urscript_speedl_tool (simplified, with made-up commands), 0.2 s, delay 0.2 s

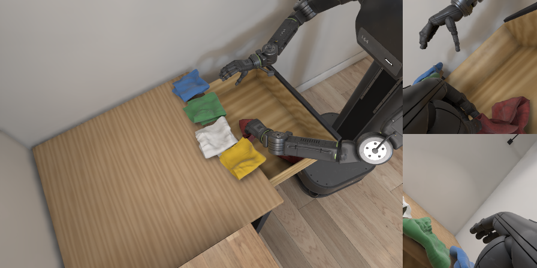R 42 925 766, -67 67 -32, -60 -74 -29, 81, tips 13 -10 103, 18 89 104, 4 89 105, -10 90 102, -23 87 86. L 134 1036 584, -16 95 28, 47 32 -82, 0, tips 16 -37 103, 19 -49 106, 3 -44 104, -10 -41 102, -23 -42 92. Base. Camera 1802, -8 87 48, 100 9 0

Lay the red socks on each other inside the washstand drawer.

right: speedl(in_tool([0.000, 0.000, 0.000, 0.00, 0.00, 0.00]), a=5)
right: rq_move(0)
right: set_thumb([0.000, 0.000, 0.000])
right: set_index([0.000, 0.000, 0.000])
right: set_middle([0.000, 0.000, 0.000])
right: set_ring([0.000, 0.000, 0.000])
right: set_little([0.000, 0.000, 0.000])
left: speedl(in_tool([0.015, 0.106, 0.050, -0.24, 0.00, -0.01]), a=5)
left: rq_move(255)
left: set_thumb([0.000, 0.000, 0.000])
left: set_index([0.000, 0.000, 0.000])
left: set_middle([0.000, 0.000, 0.000])
left: set_ring([0.000, 0.000, 0.000])
left: set_little([0.000, 0.000, 0.000])
set_base([0.000, 0.000, 0.00])
